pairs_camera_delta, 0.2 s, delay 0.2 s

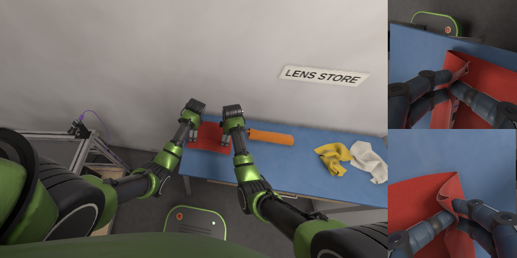R 169 79 900, -7 83 55, -25 52 -82, 0, tips 0 -6 142, 12 6 145, -12 7 145. L -6 55 914, -8 84 54, 4 -54 84, 0, tips 0 6 141, 12 -9 145, -12 -7 144. Base. Camera 1710, 0 -51 -86

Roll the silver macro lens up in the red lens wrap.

R: position x=+4 y=-10 z=+31 rotation rx=-6.9 ry=+0.5 rz=+1.5 thumb thumb_x=+0 thumb_y=+9 thumb_z=-4 index index_x=+0 index_y=-9 index_z=-4 middle middle_x=+0 middle_y=-10 middle_z=-4 | L: position x=+4 y=-10 z=+32 rotation rx=-6.6 ry=-2.4 rz=-0.5 thumb thumb_x=+0 thumb_y=-7 thumb_z=-4 index index_x=+0 index_y=+8 index_z=-3 middle middle_x=+0 middle_y=+7 middle_z=-3
